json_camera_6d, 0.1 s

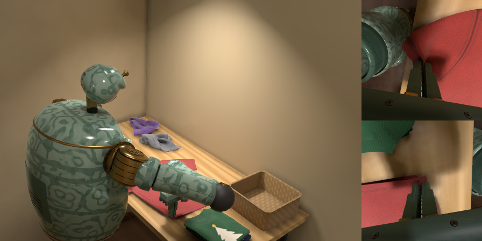R -35 382 1578, -8 91 42, -75 22 -62, 4. L -266 295 1737, -6 90 42, 76 -23 60, 4. Base. Camera 1041, 6 -91 -42
{"right": {"position": [-0.035, 0.382, 1.578], "rotation": [0.653, 0.363, -0.665, -0.753, 0.218, -0.621], "gripper": 0.004}, "left": {"position": [-0.266, 0.295, 1.737], "rotation": [-0.642, -0.360, 0.677, 0.764, -0.231, 0.602], "gripper": 0.004}, "base": [0.000, 0.000, 0.000]}

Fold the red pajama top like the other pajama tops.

{"right": {"position": [-0.037, 0.383, 1.576], "rotation": [0.653, 0.363, -0.665, -0.753, 0.217, -0.621], "gripper": 0.002}, "left": {"position": [-0.268, 0.296, 1.735], "rotation": [-0.642, -0.360, 0.677, 0.765, -0.229, 0.603], "gripper": 0.006}, "base": [0.000, 0.000, 0.000]}
